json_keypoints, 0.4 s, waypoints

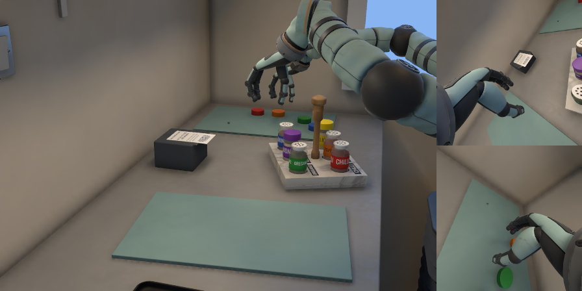R 640 -387 108, 0 1 -100, 86 -50 0, 58, tips 12 4 104, 20 75 105, 5 75 105. L 583 120 239, 1 -1 -100, -97 26 -1, 47, tips 13 -10 104, 20 -69 105, 6 -69 106. Base. Camera 370 1195 530, 27 -90 -35, -96 -29 -1
{"right": {"points": [639.7, -387.7, 228.1, 605.7, -367.1, 108.2, 673.6, -406.5, 107.9], "thumb": [12.2, 3.6, 104.1], "index": [19.7, 74.6, 105.1], "middle": [5.3, 74.8, 105.4]}, "left": {"points": [581.5, 120.4, 359.3, 550.9, 128.4, 238.9, 615.3, 111.0, 239.8], "thumb": [12.6, -9.8, 104.4], "index": [20.5, -68.7, 105.1], "middle": [5.8, -69.4, 105.5]}, "base": [0.0, 0.0, 0.000]}

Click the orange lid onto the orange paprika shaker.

{"right": {"points": [662.6, -474.0, 191.4, 641.5, -440.6, 71.5, 683.5, -507.3, 71.4], "thumb": [12.8, 3.7, 103.8], "index": [19.4, 74.9, 104.7], "middle": [4.7, 74.5, 104.7]}, "left": {"points": [581.6, 120.4, 359.2, 550.8, 128.6, 238.7, 615.4, 111.1, 239.6], "thumb": [12.6, -9.7, 104.4], "index": [20.4, -68.4, 105.1], "middle": [5.8, -69.8, 105.5]}}
